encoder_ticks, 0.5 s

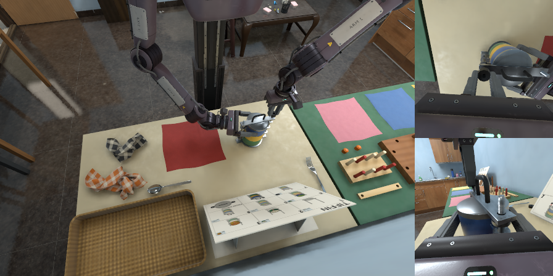R joints 4 15 -56 59 -20 43 -2, 331 104 120, 33 95 0, 95 -33 0, 96. L joints 77 45 -118 115 -59 -23 154, 329 177 184, 0 1 -100, -2 -100 -1, 23. Torso joints 945. Base. Camera 762 -223 844, -49 13 -86, 24 97 1
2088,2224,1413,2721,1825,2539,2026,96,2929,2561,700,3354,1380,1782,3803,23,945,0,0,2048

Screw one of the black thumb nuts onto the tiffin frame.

2088,2224,1412,2720,1825,2541,2025,91,2923,2559,698,3348,1386,1780,3797,0,945,0,0,2048
